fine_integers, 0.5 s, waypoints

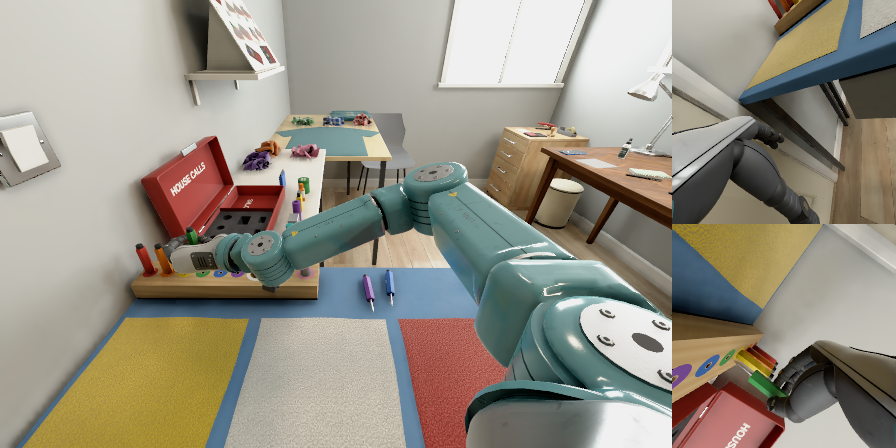R 673 -234 982, 93 -34 -16, 34 94 -2, 14, tips 16 31 124, 22 59 125, 5 60 125. L 332 106 794, -3 0 -100, -100 0 3, 96, tips 15 12 123, 21 -106 124, 4 -106 125. Base. Head -50 32. Camera 155 -69 1312, 55 -65 -53, -77 -64 0
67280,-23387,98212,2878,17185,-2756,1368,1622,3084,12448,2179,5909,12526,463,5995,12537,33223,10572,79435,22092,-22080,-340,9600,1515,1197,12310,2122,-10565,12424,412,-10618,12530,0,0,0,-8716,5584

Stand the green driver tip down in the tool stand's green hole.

67928,-23327,97674,2878,17191,-2750,1,1672,4522,12007,2100,5050,12229,434,5549,12356,33215,10579,79428,22090,-22079,-340,9600,1515,1197,12310,2121,-10565,12424,412,-10618,12530,-25,-19,0,-8687,5604
